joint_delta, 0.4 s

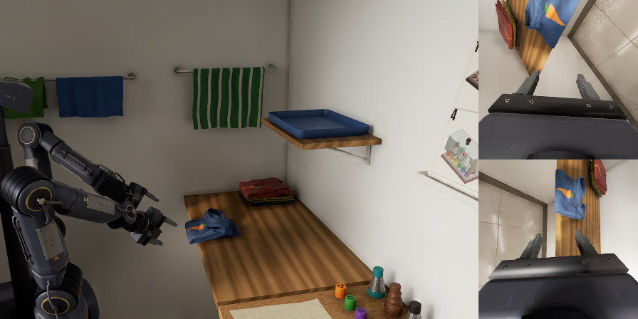R joints 18 -8 41 135 -42 5 -40, 409 -78 102, 72 39 -57, 65 -9 75, 67. L joints -37 5 2 127 -75 56 9, 423 146 102, 72 24 -66, -62 -21 -75, 76. Torso joints 360. Base. Camera -11 -1374 729, 45 85 -27, 88 -48 -1

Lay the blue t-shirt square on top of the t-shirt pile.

R766482752509574435437500 L503515496507453491510497 B500500500
